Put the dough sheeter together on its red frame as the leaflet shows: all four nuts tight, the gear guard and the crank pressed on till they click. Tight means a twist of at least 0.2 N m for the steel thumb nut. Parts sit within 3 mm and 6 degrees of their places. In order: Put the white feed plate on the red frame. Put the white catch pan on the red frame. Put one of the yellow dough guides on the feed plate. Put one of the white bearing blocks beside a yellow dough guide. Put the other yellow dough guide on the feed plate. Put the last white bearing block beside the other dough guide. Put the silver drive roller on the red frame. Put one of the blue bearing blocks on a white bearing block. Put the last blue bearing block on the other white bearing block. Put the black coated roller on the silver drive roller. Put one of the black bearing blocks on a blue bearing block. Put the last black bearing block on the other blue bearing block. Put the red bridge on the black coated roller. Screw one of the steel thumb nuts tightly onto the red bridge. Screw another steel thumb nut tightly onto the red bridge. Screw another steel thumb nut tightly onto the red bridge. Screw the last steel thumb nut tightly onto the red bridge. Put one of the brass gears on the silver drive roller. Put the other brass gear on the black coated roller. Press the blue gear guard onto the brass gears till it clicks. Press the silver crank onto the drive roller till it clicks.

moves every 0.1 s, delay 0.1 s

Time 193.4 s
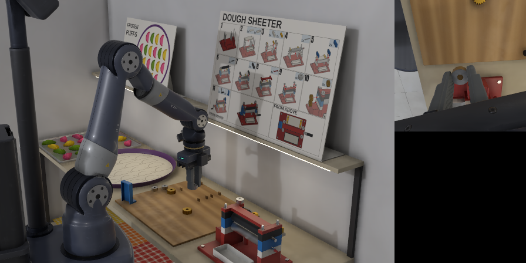C518 R497675652500600502562499578022e446564610

R536490458500470499500
R536491459500469499500
R532493464499471499500
R527495469499474499500
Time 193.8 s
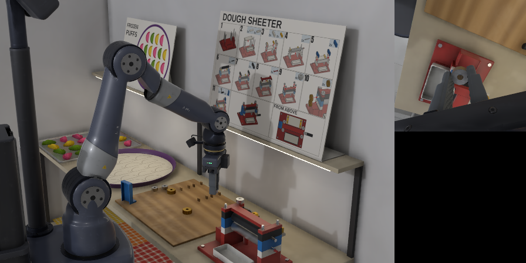C518 R514671633500600501517498599022e451564603

R518499479499480500500
R510501488500487500500
R505501494500493500500
hold
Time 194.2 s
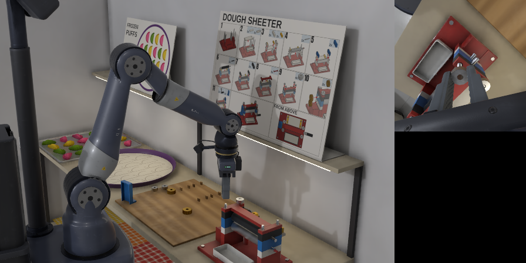C518 R520671627500600501496499600022e454565601

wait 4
R499500500
hold
R499499500
R499499500
hold
hold
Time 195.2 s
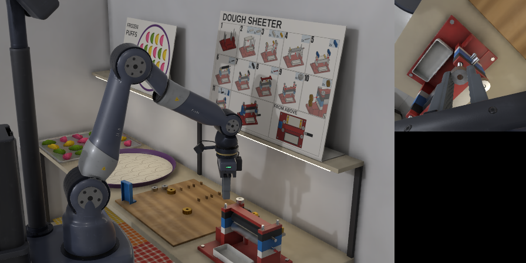C518 R520671627500600501495499600022e454565601

R500502499
R500504499
R500505499
R500505500
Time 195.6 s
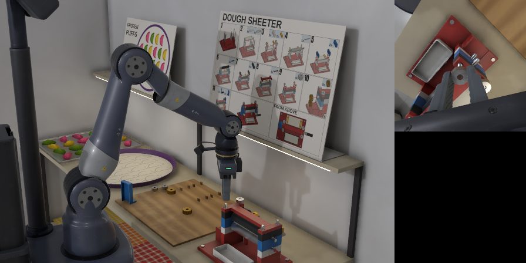C518 R520672627500600501495499600022e455565601

R500505500
R499506499
R499506499
R500505499
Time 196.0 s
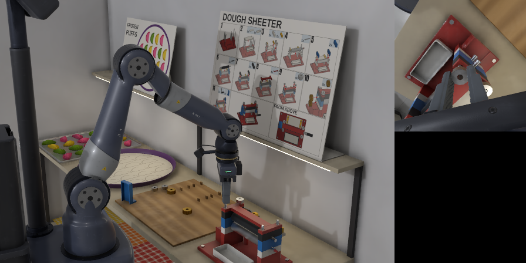C518 R520675627500600501495499600022e456566602

R500504500
R499504499
R499504500501500499500
R500503500
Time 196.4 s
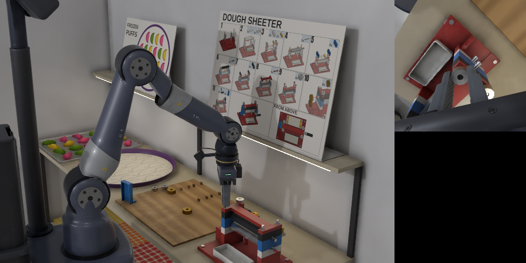C518 R520677627500600501495499600022e458566602

R500502500
R500501500500500500500
hold
hold
R500501500500524500504
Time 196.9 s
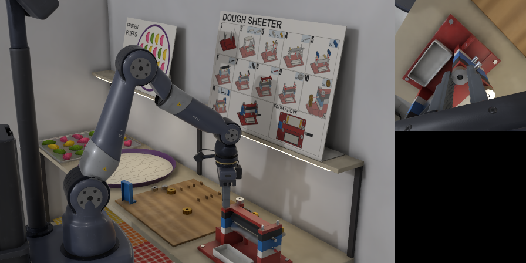C518 R520678627501600501495499600022e458566602

R500501500500549500500
R500501500500559501500
R500501500501559501500
R500501500501560501500
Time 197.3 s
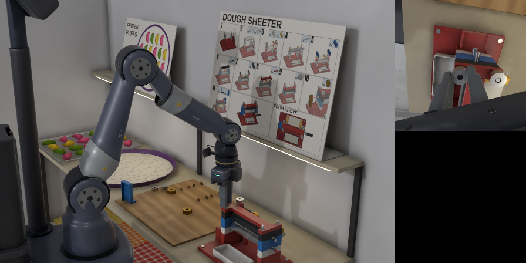C518 R520678626501600501559499581023e458566602

R500501500500560501500
R500501500500559500500
R500501500501560500500
R500501500501559501500
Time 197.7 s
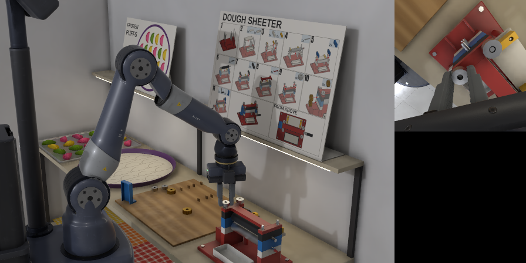C518 R520678626501600501600499495022e458566602

R500501500501560501500
R500501500500560501500
R500501500500561501500
R500501500501560501500
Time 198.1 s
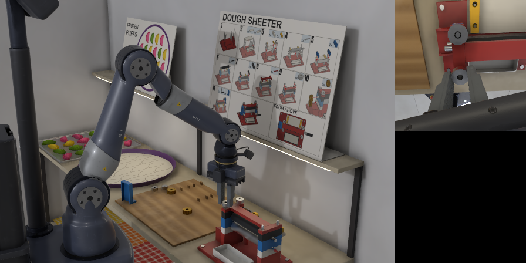C518 R520678626501600501559500419022e458566602

R500501500501560500500
R500501500501559500500
R500501500501559501500
R500501500501560501500
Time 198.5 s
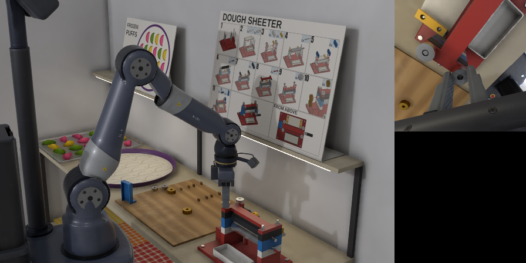C518 R520678627501600501486501401022e458566602

R500501500501559501500
R500501500501559500500
R500501500501559500500
R500501500501560501500
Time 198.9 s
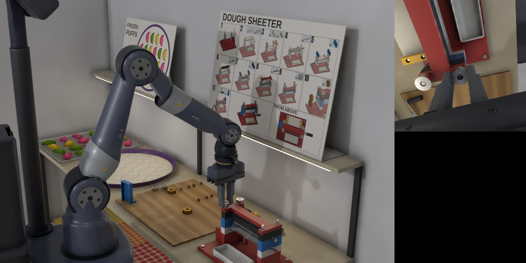C518 R520678627501600501415501447022e458566602

R500501500501561501500
R500501500500560500500
R500501500500560501500
R500501500501560501500
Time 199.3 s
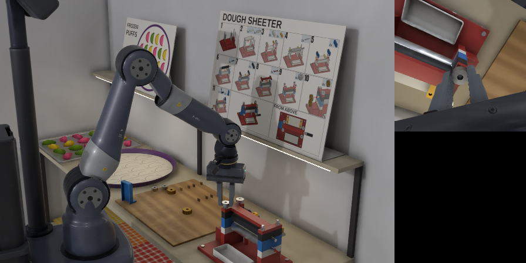C518 R520678627501600501406500533022e458566602

R500501500500556501511
R500501500500536500500
R500501500500516500500
hold
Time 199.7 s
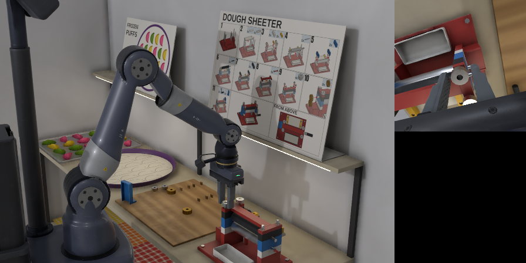C518 R520679627501600501445500584033e458567603

hold
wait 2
R499499499500475500500
R499499499500450500500
R499500499500441499500
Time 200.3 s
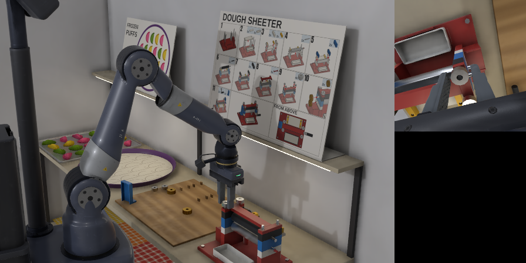C518 R520678627500600501427500568033e458567603

R500500499500441499500
R500499500500439500500
R500499500500440500500
R500500499500439500500
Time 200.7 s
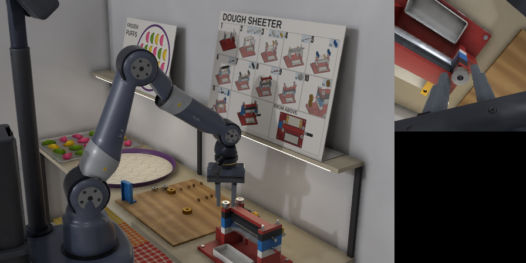C518 R520678627500600501401501486033e458567603

R499500499500440499500
R499500499500440499500
R499499500500439500500
R500499500500441500500
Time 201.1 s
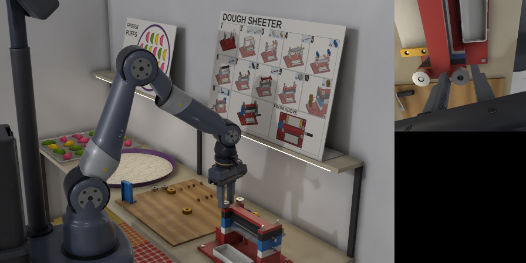C518 R520679627501600501441502420033e458566602

R500500499500441499500
R500500499500441499500
R500499499500440499500
R500499499500440500500
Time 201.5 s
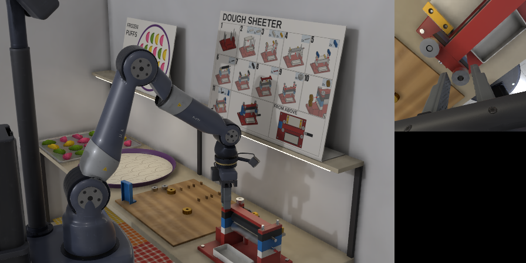C518 R520679627501600501525501403033e458566602

R499500499499439500500
R499500500500440499500
R499500500500441499500
R500499499500440499500
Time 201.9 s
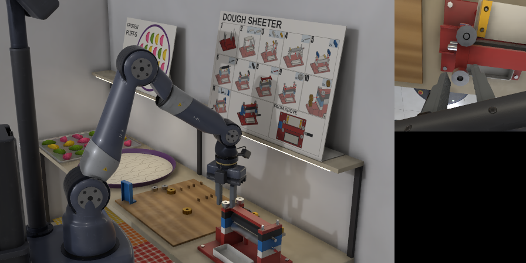C518 R520679627500600501591500459033e458567602

R500499499500439499500
R500499499500440499500
R499500500500441499500
R499500500499440499500
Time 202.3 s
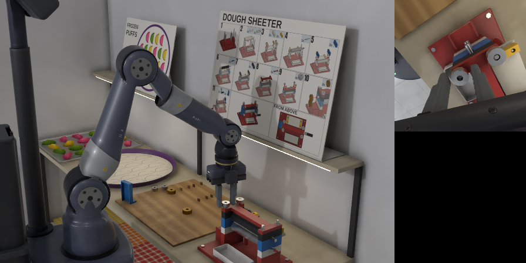C518 R520678627501600502589499546033e458566602

R500500499499440499500
R500500499500441500500
R500499499500445500483
R500499500500463500500
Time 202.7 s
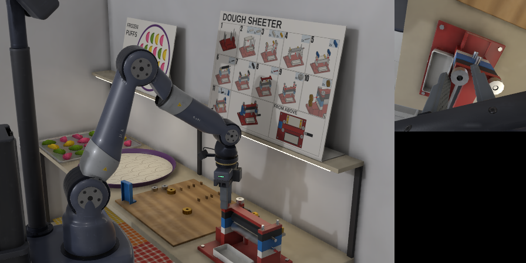C518 R520679627500600501510499599033e458567603

R499499500500485500500
R499500500
hold
R499500500501500500493
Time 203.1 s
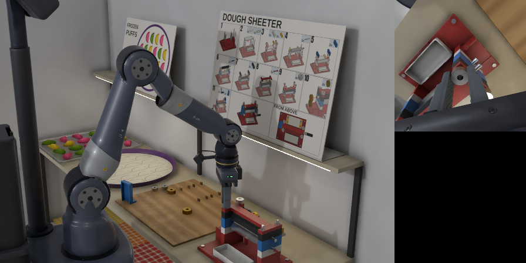C518 R520678627500600501487499599023e458567603

R499500500501500500504
hold
R499500500500500500500
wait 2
R499500500500525500500
R499500500501550500500
R499500500501560500500
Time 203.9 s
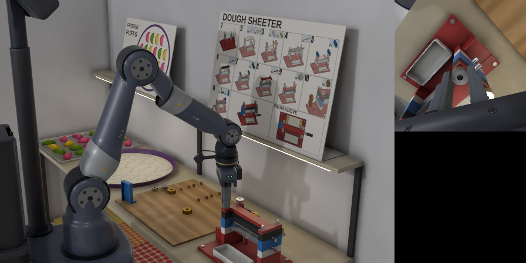C518 R520678627501600501500499600023e458566602

R499500500500561501500
R499500500501560501500
R499500500501560501500
R500500501501561501500
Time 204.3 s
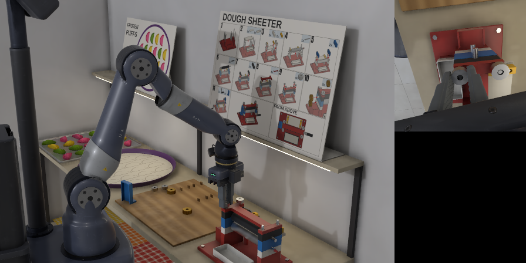C518 R520678626501600501577499563023e458566602

R500500501501561501500
R500500501501561501500
R500500501500560501500
R500500501500560501500
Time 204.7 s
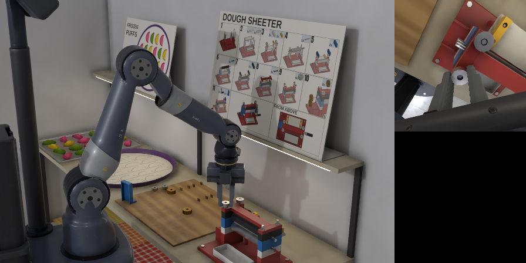C518 R520678626501600501598500478023e458566602

R500500501501559500500
R500500501501560500500
R500500500501560501500
R500500500501561501500
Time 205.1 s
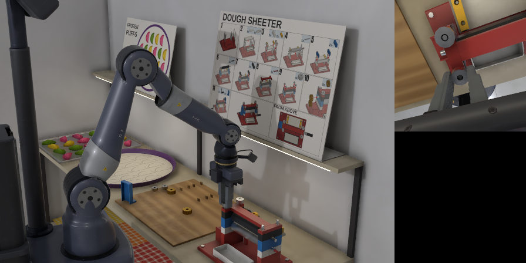C518 R520679626501600501544500410022e458566603

R500500500501560500500
R500500500501561500500
R500500500501559500500
R500500500501559500500
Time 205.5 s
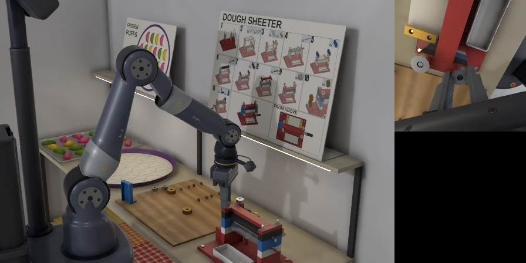C518 R520679627501600501456501410022e458567603

R500500500501561500500
R500500500501561500500
R500500500501561501500
R500500500501560501500
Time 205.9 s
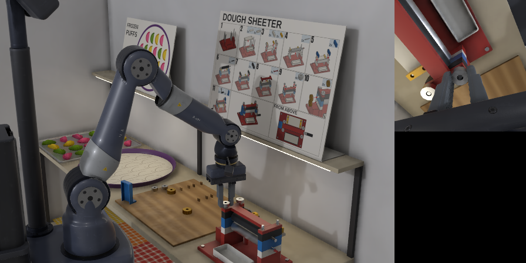C518 R520679627501600501401501488022e458567603

R500500500501560500500
R500500500500560500500
R500500500500555501511
R500500500501536500500
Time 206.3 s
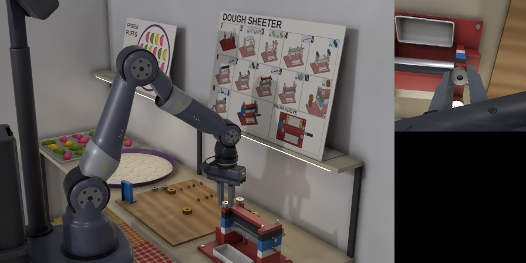C518 R520679627501600501421500562022e458567603

R500500500500514500500
R499500499500504500500
hold
hold
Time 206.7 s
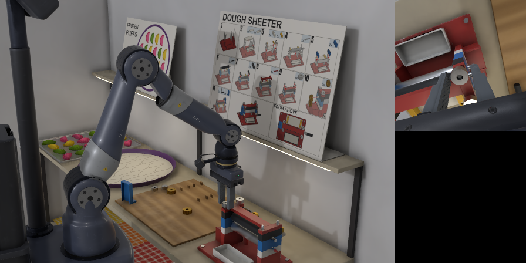C518 R520679627501600501446499584033e458567603

hold
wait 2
R500499499500475500500
R500499499500450500500
R499499499500442499500
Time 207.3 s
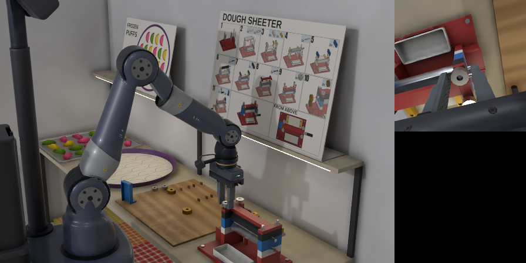C518 R520679627501600501434499575033e458567603

R499500500500441499500
R499500500500439499500
R500500499500439500500
R500499499500440500500
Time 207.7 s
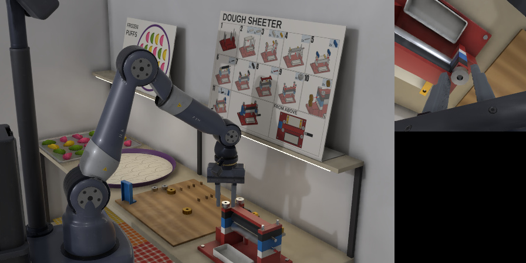C518 R520679627501600502400501497033e458567603

R500499499500440499500
R500500500500440499500
R499500500500440499500
R499500499500440499500
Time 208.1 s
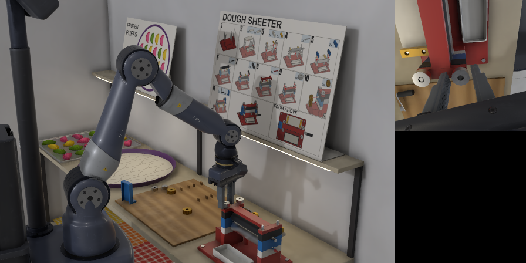C518 R520679627501600502440502420033e458567603

R499499499500439499500
R500499499499439499500
R500499500499439499500
R500500500500440500500
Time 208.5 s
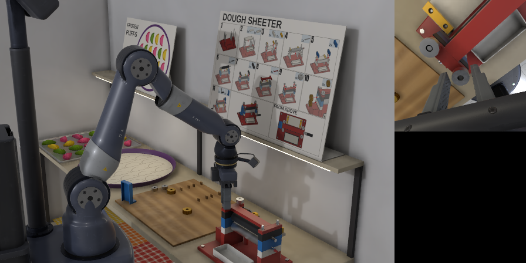C518 R520679627501600501536501407033e458566603

R500500499500441500500
R500500499500440499500
R499499499500440499500
R499499499499440499500
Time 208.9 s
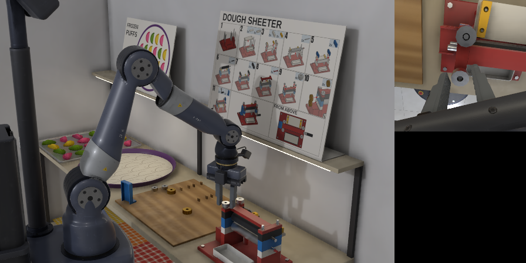C518 R520679627501600502591500459033e458567602

R500499499499439499500
R500500500500440500500
R499500500500441500500
R499500499500440499500
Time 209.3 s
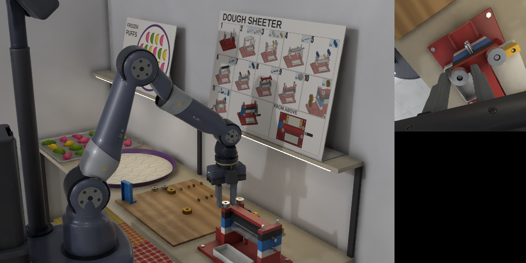C518 R520679627500600501589499546033e458567603

R500499499500440499500
R500499500500441499500
R500500500500445499483
R499500499500463500500
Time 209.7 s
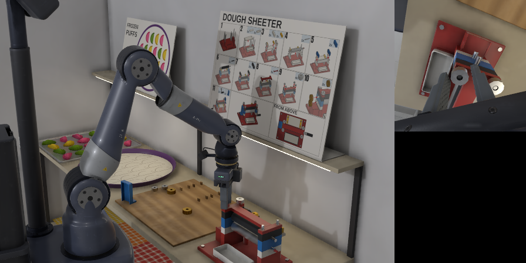C518 R520679627501600501520499598033e458567603

R499500499500486500500
hold
hold
R500499500500525500493
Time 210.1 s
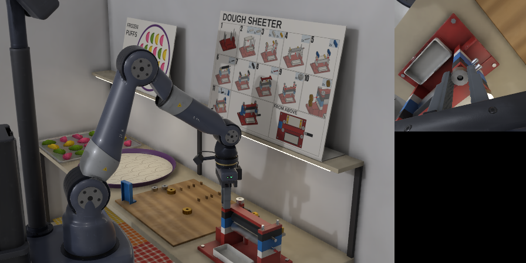C518 R520679627501600501487499599023e458567603

R500500500500550501500
R500500500501558501500
R500500500501560500500
R500500500501561500500
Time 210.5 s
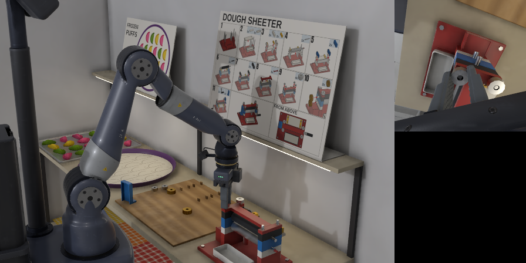C518 R520679626501600501543499590023e458567603

R500500500501560501500
R500500500501559501500
R500500500501560501500
R500500500500560500500
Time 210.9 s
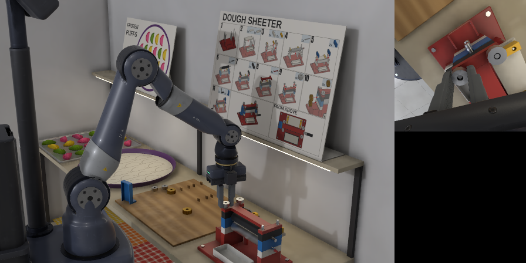C518 R520679626501600501597499522022e458567602

R500500500500561501500
R500500500501560501500
R500500500501560501500
R500500500501559501500
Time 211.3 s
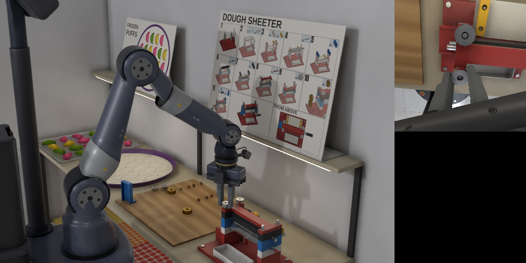C518 R520679626501600501578500437022e458567603

R500500500501559501500
R500500500501560501500
R500500500501561501500
R500500500501561501500
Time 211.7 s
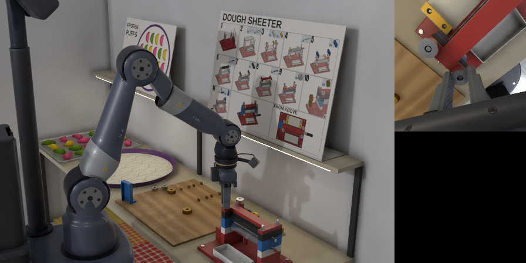C518 R520679627501600501501501400022e458567603

R500500500500560500500
R500500500500559500500
R500500500501559501500
R500500500501560501500
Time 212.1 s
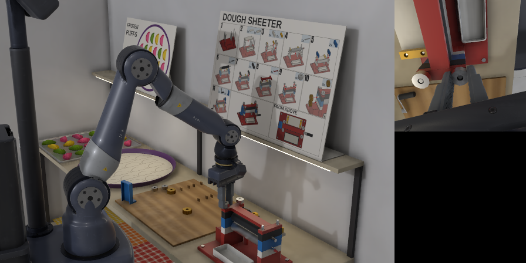C518 R520679627501600501422501438022e458567603

R500500500500560500500
R500500500500560500500
R500500500500561501500
R500500500501561501500
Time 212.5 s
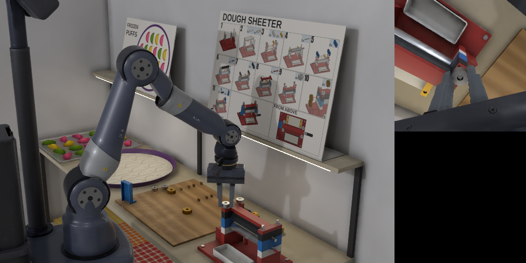C518 R520679627501600501402501521022e458567603

R500500500501556501511
R500500500500536500500
R500500500500515500500
R499499499
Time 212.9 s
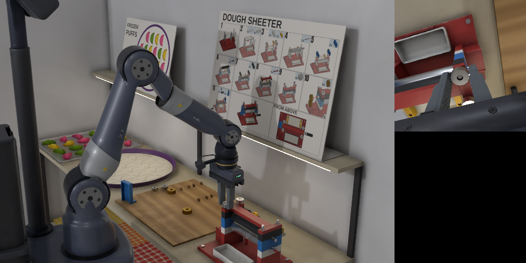C518 R520679627501600501444500583033e459567603

R499499499
hold
hold
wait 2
R500500499500475500500
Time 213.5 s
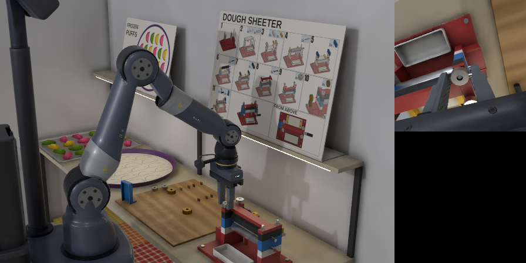C518 R520679627501600501446499584033e458567603

R500500499500450500500
R500499500500440499500
R499499500500439499500
R499499499500440500500
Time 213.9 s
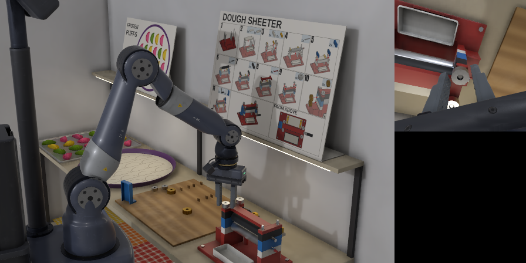C518 R520679627501600501402501520033e458567603

R500500499500439500500
R500500499500440499500
R499500499500441499500
R499499500500440499500
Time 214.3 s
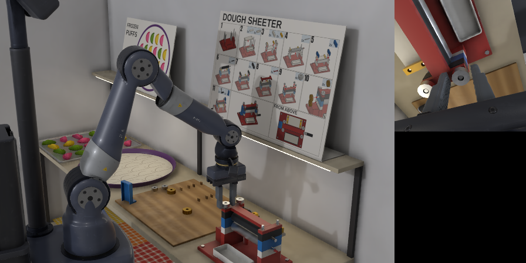C518 R520679627501600501423501436033e458567603

R500499500500439500500
R500500499500440500500
R500500499500440499500
R499499499500439499500
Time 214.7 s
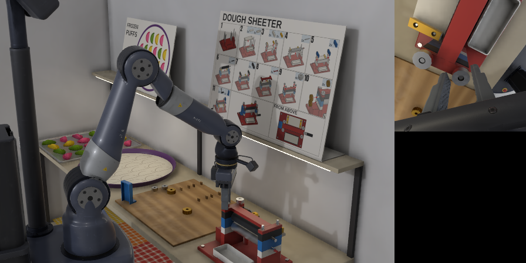C518 R520679627500600502491502400033e459567603

R499499500500440499500
R500500500500440499500
R500500499499440499500
R500500499499440499500
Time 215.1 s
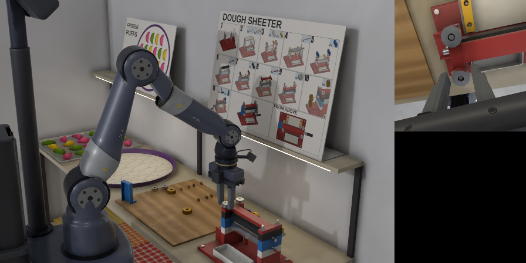C518 R520679627501600502573501432033e458567603

R499499500500441500500
R499499500500440500500
R500500499500439499500
R500500499500440499500
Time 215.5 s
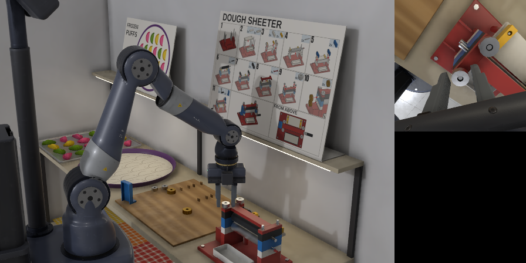C518 R520679627500600501599499513033e459567603

R500499499500439499500
R500499499500440499500
R499500499500441499500
R499500500500440499500
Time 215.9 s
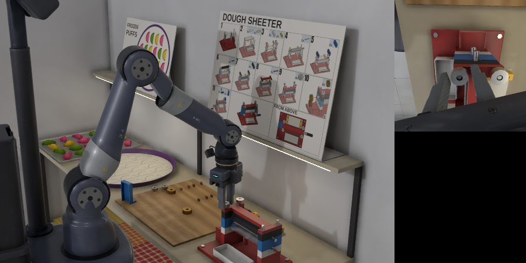C518 R520679627501600502551498586033e459567603

R500499500500444499483
R500499499500464500500
R499500499500485500500
hold
